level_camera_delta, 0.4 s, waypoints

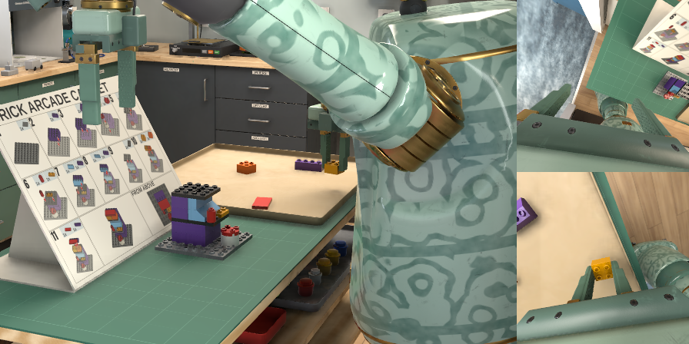R 166 439 1770, 1 100 -1, 82 -1 -57, 30. L -183 193 1063, 0 100 0, 20 0 98, 110. Base. Camera 499, 0 25 97, 100 -1 0

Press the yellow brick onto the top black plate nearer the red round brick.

R417454387500492500470 L499501500500500500500 B500500500
